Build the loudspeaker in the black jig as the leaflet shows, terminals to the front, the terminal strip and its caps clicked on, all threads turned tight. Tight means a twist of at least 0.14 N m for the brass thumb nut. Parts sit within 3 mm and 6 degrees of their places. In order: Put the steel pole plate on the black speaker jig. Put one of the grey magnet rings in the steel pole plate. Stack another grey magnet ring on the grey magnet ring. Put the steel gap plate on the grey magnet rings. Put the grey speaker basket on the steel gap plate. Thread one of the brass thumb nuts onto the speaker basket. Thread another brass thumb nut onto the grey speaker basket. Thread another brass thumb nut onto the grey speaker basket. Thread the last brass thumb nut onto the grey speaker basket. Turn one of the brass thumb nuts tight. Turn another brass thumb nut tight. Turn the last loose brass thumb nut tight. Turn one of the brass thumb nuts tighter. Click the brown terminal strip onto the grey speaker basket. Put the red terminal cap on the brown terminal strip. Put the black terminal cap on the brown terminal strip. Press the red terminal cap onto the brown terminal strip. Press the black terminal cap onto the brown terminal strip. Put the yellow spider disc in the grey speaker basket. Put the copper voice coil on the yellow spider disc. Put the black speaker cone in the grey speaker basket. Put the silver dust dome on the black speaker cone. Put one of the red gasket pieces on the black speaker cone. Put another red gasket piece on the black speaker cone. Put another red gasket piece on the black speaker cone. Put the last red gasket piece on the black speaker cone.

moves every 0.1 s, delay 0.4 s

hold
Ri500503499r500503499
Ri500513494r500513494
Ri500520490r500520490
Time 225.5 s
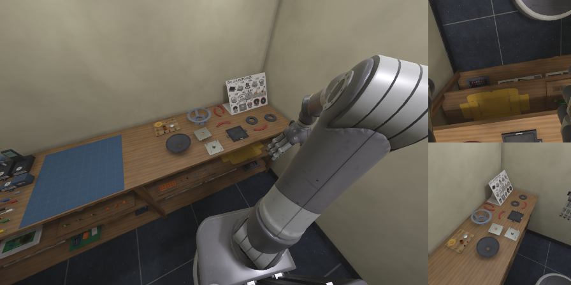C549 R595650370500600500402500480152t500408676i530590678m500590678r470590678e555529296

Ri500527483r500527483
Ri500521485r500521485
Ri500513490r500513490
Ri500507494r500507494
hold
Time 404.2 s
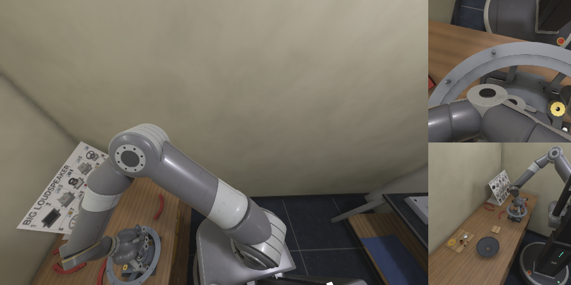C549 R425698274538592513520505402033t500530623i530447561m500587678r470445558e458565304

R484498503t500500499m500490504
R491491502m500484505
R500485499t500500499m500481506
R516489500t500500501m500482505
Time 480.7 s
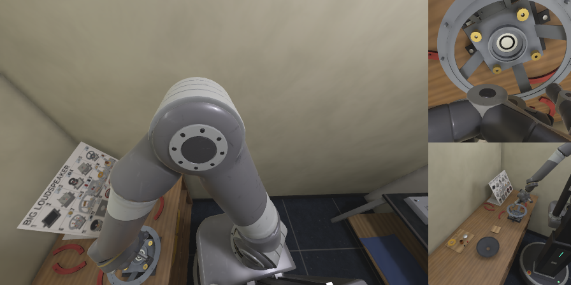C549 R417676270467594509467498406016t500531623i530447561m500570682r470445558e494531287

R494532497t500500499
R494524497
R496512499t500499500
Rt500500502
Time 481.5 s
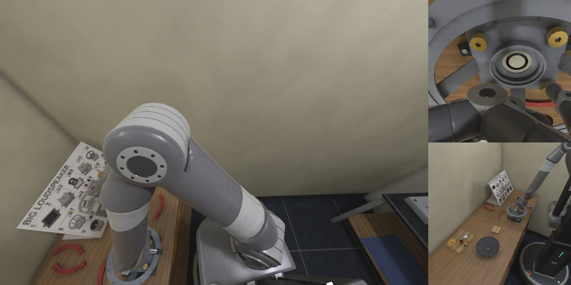C549 R414693270463592510486505401017t500529623i530447561m500570682r470445558e476542289

R501502499t500500502
R502509497t500501502
R502514496t500500499
R497509499500500501500t500499498
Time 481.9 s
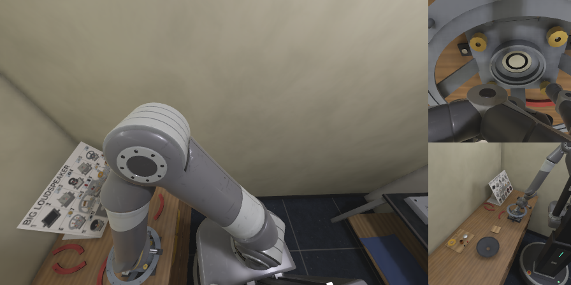C549 R414693270462592510485505401017t500529622i530447561m500570682r470445558e476541289

R491503503t500500499
R489502510t500500502
R485502516t500501502
R482500518t500500499
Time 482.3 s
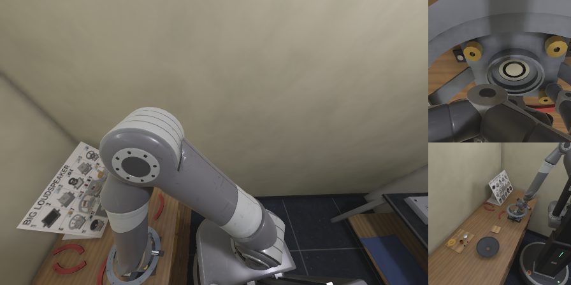C549 R414697269462592510486505401016t500530622i530447561m500570682r470445558e473545291

R483496515t500499498
R490489508t500499500
R501485501t500500502
R518490491t500501501
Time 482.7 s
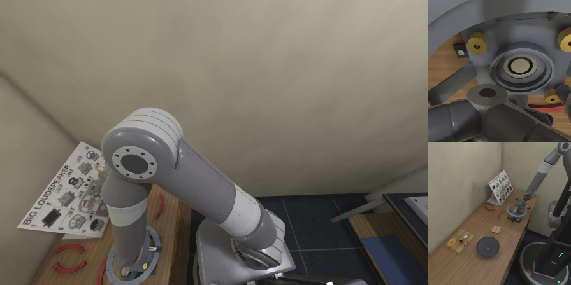C549 R410698273462592508489504401034t500530623i530447561m500588677r470445558e472546293

R527499484t500500499
R520509488
R506512496t500500499
R496510501t500500502
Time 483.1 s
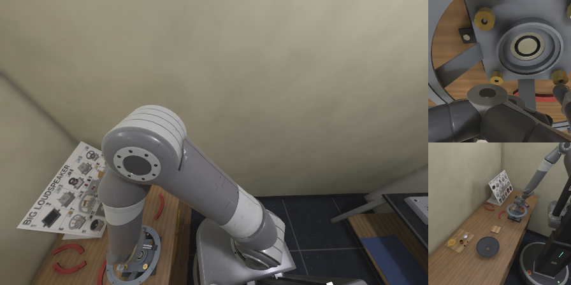C549 R410693272462592510485504401021t500530624i530447561m500575681r470445558e475543290

R490504504t500501502
R489501510t500500499
R486502516e497502501
R482500518t500500499e497501499
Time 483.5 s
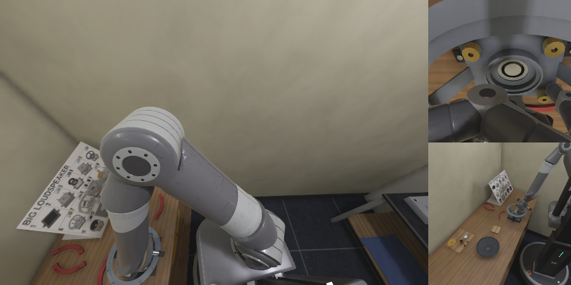C549 R414697269462592510485505401017t500529622i530447561m500570682r470445558e473545291

R482496515t500500502e499500498
R490489508t500500502e506494494
R502485501t500499499e512489491
R518490491t500499498
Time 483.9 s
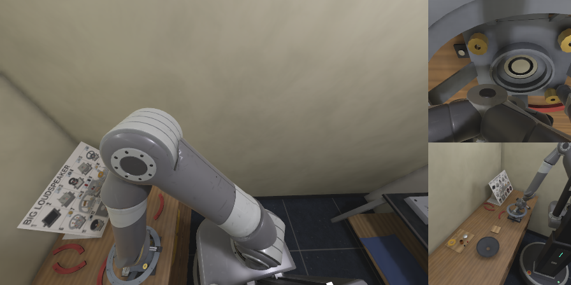C549 R409698273462592508489504401035t500530622i530447561m500588677r470445558e471546292

R527500483t500500499
R521509487t500501502
R506513496t500501502
R495509501t500500499
